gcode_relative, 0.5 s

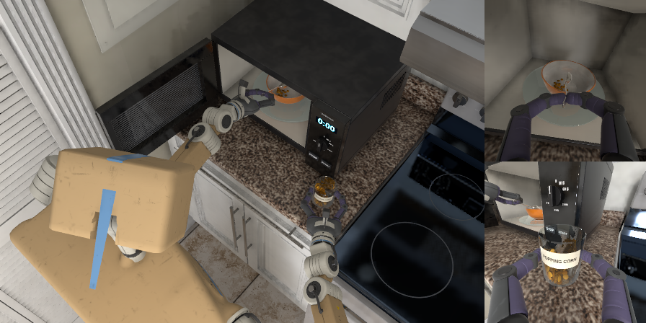R 545 -77 1005, 83 53 -15, 53 -85 -1, 56, tips 0 -42 146, 0 30 146. L 697 269 1053, 94 1 -33, 9 -97 20, 0, tips 0 8 130, 0 -6 130. Camera -85 -377 2183, 39 39 -83, 66 -75 -4

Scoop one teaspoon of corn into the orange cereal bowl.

T1 G91 G1 X0.0 Y0.0 Z0.0 A0.0 B0.0 C0.0 S41.3
T2 G91 G1 X-0.2 Y-0.1 Z0.1 A-5.1 B0.9 C1.5 S0.0
